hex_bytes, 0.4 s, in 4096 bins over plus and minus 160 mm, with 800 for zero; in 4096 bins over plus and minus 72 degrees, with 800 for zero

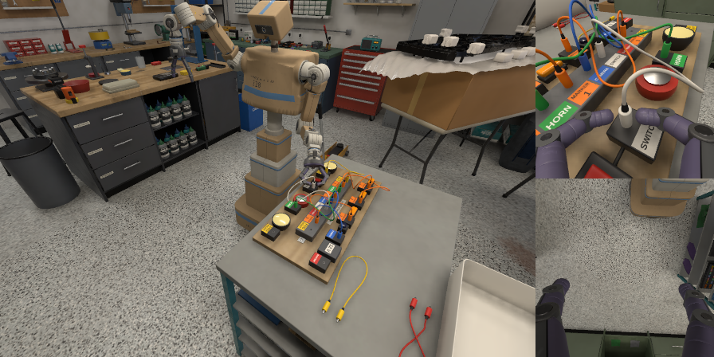R -439 328 1303, -1 100 -2, 81 0 -59, 126, tips 0 -74 146, 0 74 147. L 208 665 826, -7 49 -87, -99 2 10, 23, tips 0 20 130, 0 -20 131. Base. Camera 1551, 0 60 80, 100 0 0

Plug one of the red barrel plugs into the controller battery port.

8008008008008008000008008008008008008008067FB7C2800800800D27800800800800800800800800800
